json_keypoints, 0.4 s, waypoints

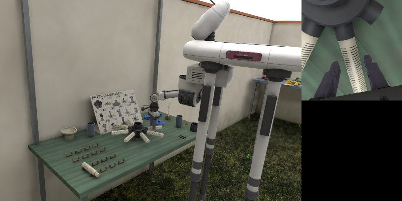R 569 -260 81, 1 1 -100, 77 -64 0, 42. Base. Camera -104 1204 744, 42 -87 -28, -89 -45 6
{"arm": {"points": [568.5, -260.9, 200.9, 545.4, -240.5, 80.9, 593.0, -280.0, 81.0]}, "base": [0.0, 0.0, 0.000]}

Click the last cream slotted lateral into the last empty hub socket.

{"arm": {"points": [572.4, -217.9, 271.9, 547.0, -201.0, 151.8, 599.5, -233.6, 152.1]}, "base": [0.2, 0.2, 0.001]}
